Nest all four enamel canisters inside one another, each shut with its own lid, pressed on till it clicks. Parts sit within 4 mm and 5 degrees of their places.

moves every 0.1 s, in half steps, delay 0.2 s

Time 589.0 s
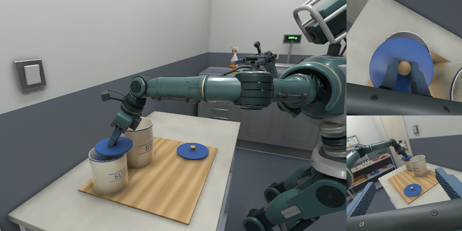C520 R593531536424508436436506576110e671592560 L449579407448585505509500600022e546527373

L470508506502500500500
L466514508
L474520508
L486520504
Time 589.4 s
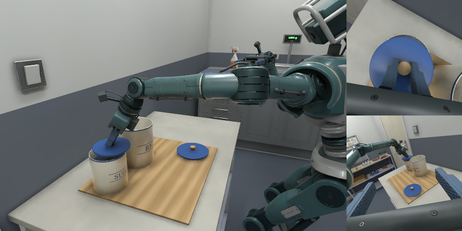C520 R593531536424508436436506576110e671592560 L446580408448585505509500600022e544525376

L494518500
L500514498
L500512500500498500500
L500508498
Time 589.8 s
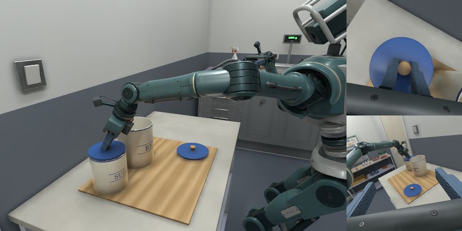C520 R593531536424508436436506576110e671592560 L443584409448585505509500600022e541524381

hold
hold
L502516498
L502526498
L502534498
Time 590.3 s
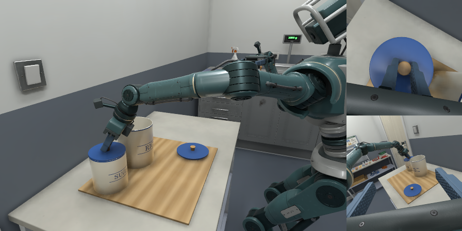C520 R593531536424508436436506576110e671592560 L443585409447585505509500600022e541524381

L502542496
L500546496
L502548496
L502550494
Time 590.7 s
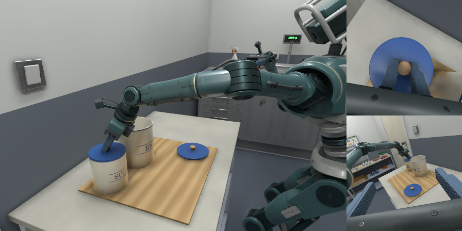C520 R594531536424507435436506576110e671592560 L443585409445584505509500600022e541524381

hold
hold
L502524496
L502502496
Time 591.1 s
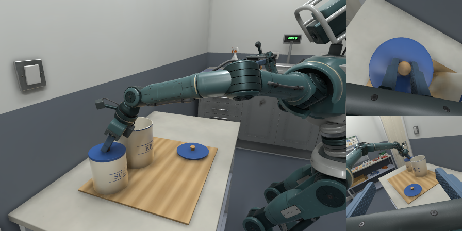C520 R594531536424507436436506576110e671592560 L443586409445583505509499600022e541524381

L502482498
L500460498500502498500
L500428504500506502500
L500408506500508502500
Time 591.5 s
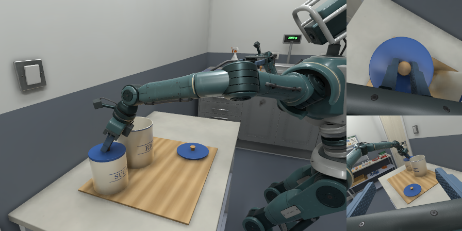C520 R593532536424508436436506576110e671592560 L443585409448585505509500600022e541524381

L500396506500508502500
L502390506500510502500e506476502
L504390508500512502500
L506394512500512502500
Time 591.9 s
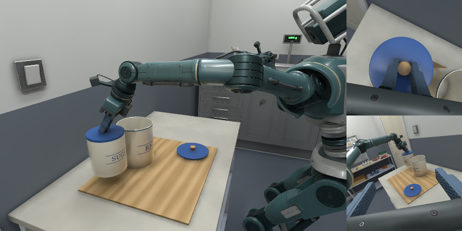C520 R593531536424508436436506576110e671592560 L443566409448585508514500599022e543519381

L508394518500512502500
L514404522500510500500
L520424530500508502500
L524448536500506502500
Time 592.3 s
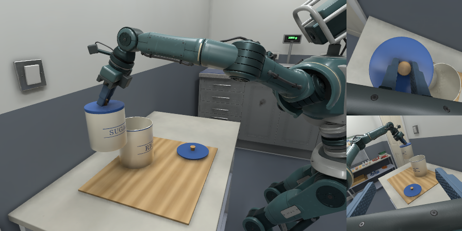C520 R593531536424508436436506576110e671592560 L445544412449585512523500597022e543512384

L530478540500506500500
L530496544502506500500
L524514534
L514522520500502500500
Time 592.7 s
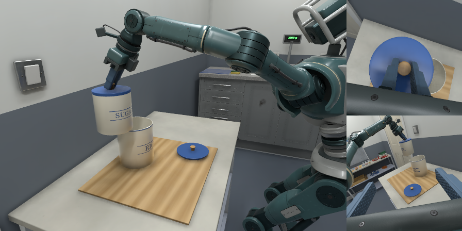C520 R593531536424508436436506576110e671592560 L450536420450585514527500596022e545507386

L506518506500502500500
hold
hold
hold
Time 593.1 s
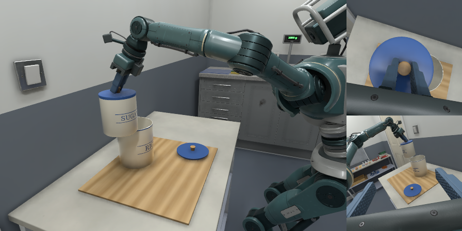C520 R593531536424508436436506576110e671592560 L452540424450585516529499596022e546508383

hold
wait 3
L508496520
L514496540e496496510
L520496562
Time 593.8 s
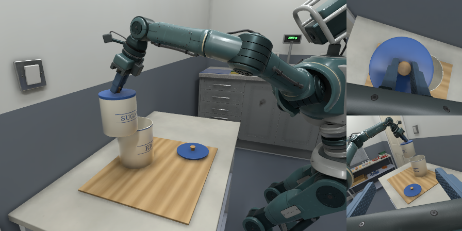C520 R593531536424508436436506576110e671592560 L452540424450585516529499596022e546508383

L524498574
L526498580
L526502574
L520506560
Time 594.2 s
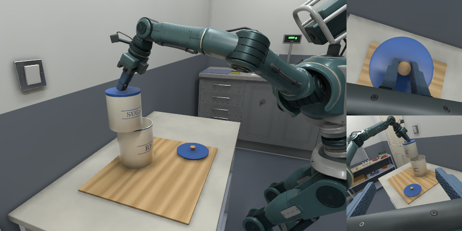C520 R593531536424508436436506576110e671592560 L455540436450585516529499596022e545506387

L514512540
L508518520
L504524506
L502538498
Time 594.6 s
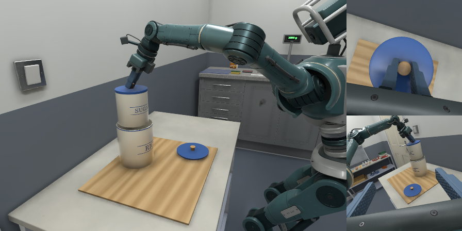C520 R593531536424508436436506576110e671592560 L459542449450585516529499596022e544503392

L502552498
L504568500
L502578500e488528492
L502586500e486532494
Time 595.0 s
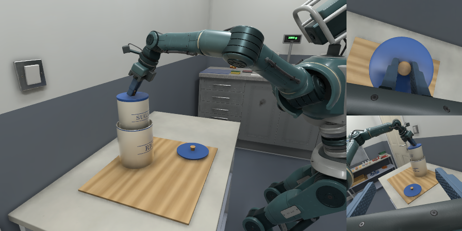C520 R593531536424508436436506576110e671592560 L459551450450585516529499596022e544505391

L502586498
L504584498500500498500
L504578498
L504562500
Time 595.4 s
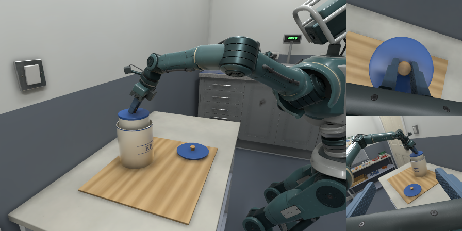C520 R593531536424508436436506576110e671592560 L459569450449585516529499596022e541511390

L502542500
L502520500
hold
hold
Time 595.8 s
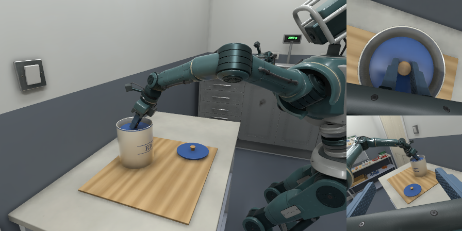C520 R593531536424508436436506576110e671592560 L459583450450585516530499596022e539514391

hold
hold
L502498500500498502500
L502500500
L500500500500500502500
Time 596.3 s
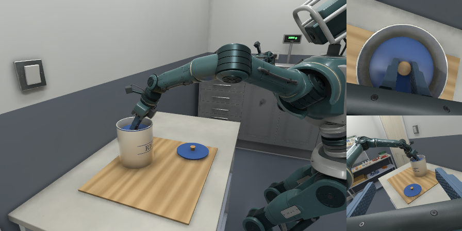C520 R593531536424508436436506576110e671592560 L459584450450585516530499596022e539515391

L500504500500500500520
L500502500500500500500
hold
hold
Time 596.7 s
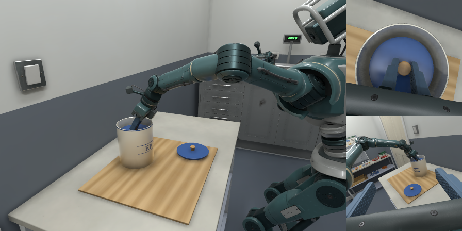C520 R593531536424508436436506576110e671592560 L459585450449585516529499596025e539515392

L502500498
L502482498
L502462500
L512448504500502500500
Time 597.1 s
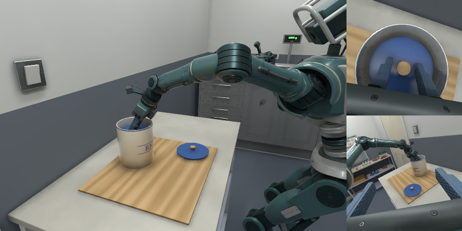C520 R593531536424508436436506576110e671592560 L459585450449585516529500596042e539514392

L528446508500504500500
L558458514500506500500e520492466
L584474520498508498500e522498460
L598490524498510498500
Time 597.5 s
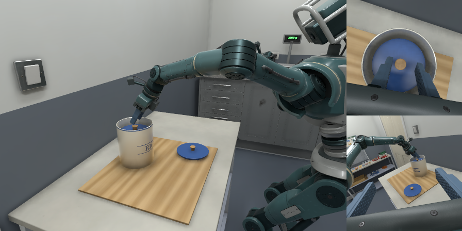C520 R593531536424508436436506576110e671592560 L462575450450585517530499595042e541512389

L600502526498510498503
L602512524498512498500
L602516524500512498500
L600524524500512498500
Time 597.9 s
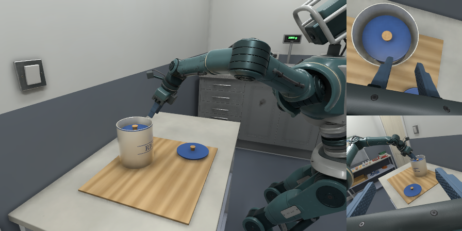C520 R593531536424508435436506576110e671592560 L481572455451585519536500593045e546512381

L596534522498510498500
L588550520498510498500
L580562520500512498500
L566574516500512496500
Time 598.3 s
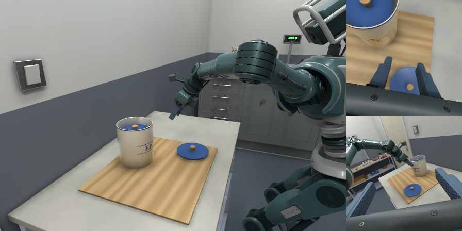C520 R593531536424508435436506576110e671592560 L502577461454586522544500590045e547512378

L552586512500510496500
L536592508500508498500
L522590506500508498500
L512572502
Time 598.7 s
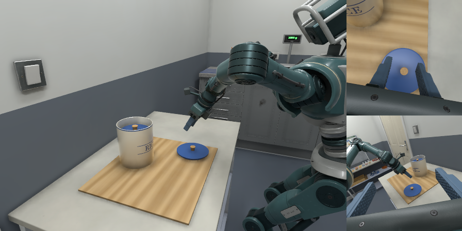C520 R593531536424508436436506576110e671592560 L517593465457587526551500586045e544514382

L504552500500504500500
L502528500
hold
hold
